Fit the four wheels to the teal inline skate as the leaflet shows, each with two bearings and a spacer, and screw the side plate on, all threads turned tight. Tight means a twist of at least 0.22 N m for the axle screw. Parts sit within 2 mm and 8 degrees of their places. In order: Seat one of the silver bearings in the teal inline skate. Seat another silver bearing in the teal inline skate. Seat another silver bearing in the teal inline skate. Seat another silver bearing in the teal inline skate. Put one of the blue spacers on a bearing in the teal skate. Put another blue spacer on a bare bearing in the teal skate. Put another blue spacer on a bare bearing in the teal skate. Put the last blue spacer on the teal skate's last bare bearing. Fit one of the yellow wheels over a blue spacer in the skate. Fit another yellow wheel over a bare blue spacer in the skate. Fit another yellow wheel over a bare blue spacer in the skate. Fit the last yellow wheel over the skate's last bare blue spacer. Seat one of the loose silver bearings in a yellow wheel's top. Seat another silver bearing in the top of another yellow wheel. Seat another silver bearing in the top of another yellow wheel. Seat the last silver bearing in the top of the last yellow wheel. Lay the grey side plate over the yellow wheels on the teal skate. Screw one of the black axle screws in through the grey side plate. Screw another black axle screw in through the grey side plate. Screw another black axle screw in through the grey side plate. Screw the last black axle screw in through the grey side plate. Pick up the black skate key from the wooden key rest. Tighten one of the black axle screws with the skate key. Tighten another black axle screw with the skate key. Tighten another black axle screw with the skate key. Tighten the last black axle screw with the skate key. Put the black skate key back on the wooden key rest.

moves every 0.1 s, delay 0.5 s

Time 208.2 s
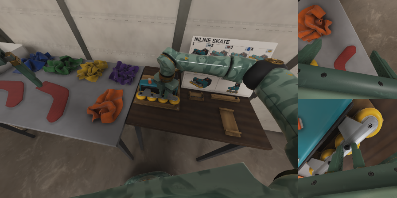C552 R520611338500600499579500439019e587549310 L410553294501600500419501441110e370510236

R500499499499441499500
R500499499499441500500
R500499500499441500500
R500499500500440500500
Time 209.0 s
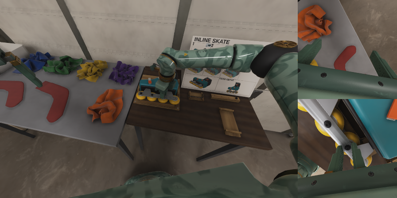C552 R520610338500600500547500588019e586538312 L410553294501600500419501441110e370510236

R501500500500440499500
R501499500500441499500
R500499500500454500500
R500499499499477500500
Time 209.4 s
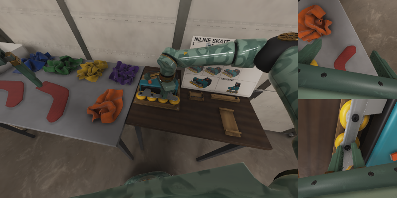C552 R520610338500600500463500593019e585534312 L410553294501600500419501441110e370510236

R500500499
R500500499500500500500
hold
hold
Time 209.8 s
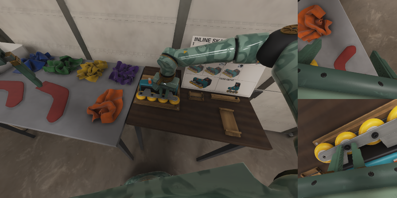C552 R520610338500600501405500531019e584530312 L410553294501600500419501441110e370510236

R500499500500500500481
hold
hold
hold
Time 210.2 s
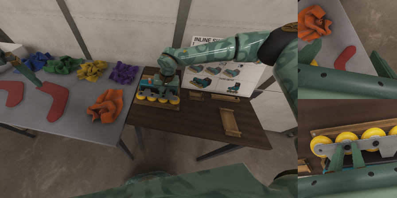C552 R520610338500600500401500511019e584529312 L410553294501600500419501441110e370510236

R500499500500513500500
R500500500500536500500
R500500500501553500500
R500500500501559500500
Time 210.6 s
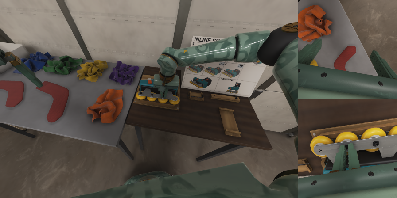C552 R520610338500600500401500511006e584529312 L410553294501600500419501441110e370510236

R500500500501560501500
R500500500501560501500
R500500500501559501500
R500500500500560501500
